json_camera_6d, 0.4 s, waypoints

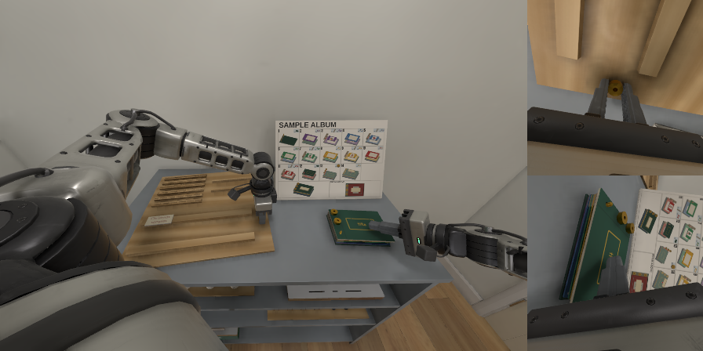R 329 149 521, -58 2 81, -34 -91 -22, 0. L -7 141 596, 0 80 60, -13 -60 79, 21. Base. Camera 496, 0 -80 -60
{"right": {"position": [0.329, 0.149, 0.521], "rotation": [-0.740, 0.408, -0.535, -0.341, -0.913, -0.225], "gripper": 0.000}, "left": {"position": [-0.007, 0.141, 0.596], "rotation": [-0.991, 0.077, -0.109, -0.134, -0.596, 0.792], "gripper": 0.021}, "base": [0.000, 0.000, 0.000]}

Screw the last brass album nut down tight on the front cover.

{"right": {"position": [0.329, 0.149, 0.521], "rotation": [-0.740, 0.408, -0.535, -0.341, -0.913, -0.225], "gripper": 0.000}, "left": {"position": [0.001, 0.111, 0.570], "rotation": [-0.980, 0.117, -0.161, -0.199, -0.590, 0.782], "gripper": 0.015}, "base": [0.000, 0.000, 0.000]}
